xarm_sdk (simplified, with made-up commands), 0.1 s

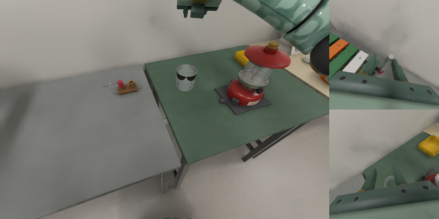R 724 -123 311, 78 -11 -62, -15 -99 -1, 43. L 615 725 254, 62 46 -64, 60 -80 1, 43. Base. Camera 200 -3 457, 63 -3 -78, -4 -100 0
right.set_servo_cartesian([723.9, -122.8, 310.6, -178.9, -51.9, -9.6])
right.set_gripper_position(331)
left.set_servo_cartesian([615.3, 724.8, 253.6, 179.5, -50.4, 37.0])
left.set_gripper_position(335)
base.move(0.0, 0.0, 0.0)

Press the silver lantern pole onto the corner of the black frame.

right.set_servo_cartesian([724.0, -122.6, 310.2, -178.9, -51.9, -9.6])
left.set_servo_cartesian([615.8, 724.6, 253.0, 179.7, -50.1, 37.0])
left.set_gripper_position(411)
